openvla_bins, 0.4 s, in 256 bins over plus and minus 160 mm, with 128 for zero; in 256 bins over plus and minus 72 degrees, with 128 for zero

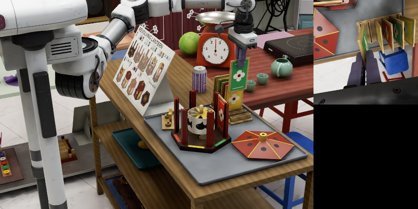R 289 -143 1776, -1 87 50, -42 -45 79, 4. Base. Camera 894, -2 -90 -44

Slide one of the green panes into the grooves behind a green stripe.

99 128 65 125 115 120 1 128 128 128
